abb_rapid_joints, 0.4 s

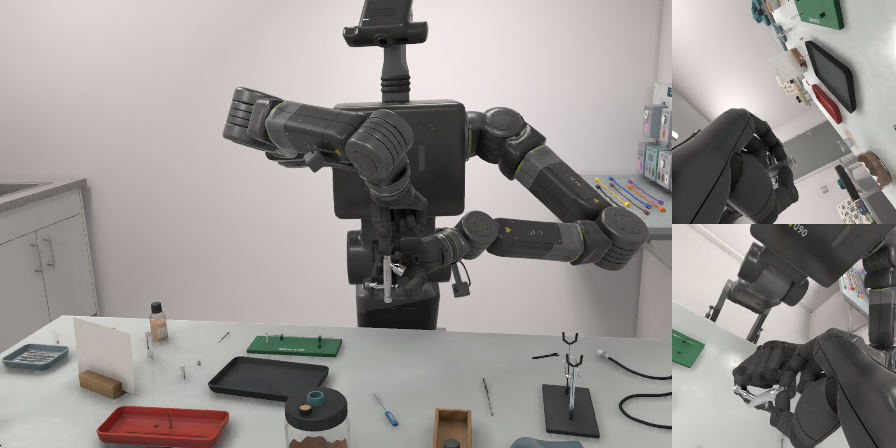R joints 105 9 -108 58 146 -103 -115, 441 -35 216, -5 1 -100, -96 28 5, 0, tips 17 35 106, 20 54 108, 6 43 70, -10 40 62, -21 39 56. L joints 47 36 -70 121 15 -26 -40, 450 -46 151, 92 -34 -22, 35 94 0, 0, tips 18 -35 106, 19 -55 108, 7 -45 62, -11 -43 55, -23 -42 51. Torso joints 370. Base. Camera 1377 -72 502, -97 -5 -24, -4 100 -4
T_ROB_R: MoveAbsJ [104.9,8.9,-108.4,57.9,146.1,-103.5,-115.5], vmax, fine, tool0;
T_ROB_R: g_MoveTo 0.0;
T_ROB_R: Set_thumb [17.5,35.3,106.0];
T_ROB_R: Set_index [19.6,53.5,107.9];
T_ROB_R: Set_middle [6.3,43.5,69.5];
T_ROB_R: Set_ring [-9.7,40.0,61.6];
T_ROB_R: Set_little [-20.9,39.2,55.8];
T_ROB_L: MoveAbsJ [47.3,36.2,-70.1,120.6,14.9,-26.4,-40.4], vmax, fine, tool0;
T_ROB_L: g_MoveTo 0.0;
T_ROB_L: Set_thumb [17.8,-35.4,105.8];
T_ROB_L: Set_index [18.8,-55.0,107.6];
T_ROB_L: Set_middle [6.6,-45.4,62.4];
T_ROB_L: Set_ring [-10.6,-43.3,55.3];
T_ROB_L: Set_little [-22.5,-42.4,50.9];
Set_torso [369.9];
Set_base [0.0,0.0,0.0];

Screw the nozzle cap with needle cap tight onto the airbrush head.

T_ROB_R: MoveAbsJ [101.8,22.5,-99.3,73.0,141.0,-83.4,-84.2], vmax, fine, tool0;
T_ROB_R: g_MoveTo 0.2;
T_ROB_R: Set_thumb [18.2,38.0,104.7];
T_ROB_R: Set_index [19.9,50.6,106.6];
T_ROB_R: Set_middle [6.3,43.4,68.3];
T_ROB_R: Set_ring [-9.7,40.6,60.4];
T_ROB_R: Set_little [-21.0,39.9,54.7];
T_ROB_L: MoveAbsJ [47.3,36.2,-70.1,120.8,14.9,-26.5,-40.4], vmax, fine, tool0;
T_ROB_L: Set_thumb [19.4,-55.4,94.0];
T_ROB_L: Set_index [23.9,-34.9,89.8];
T_ROB_L: Set_middle [6.6,-45.4,61.9];
T_ROB_L: Set_ring [-10.8,-43.5,54.9];
T_ROB_L: Set_little [-21.6,-42.1,50.2];
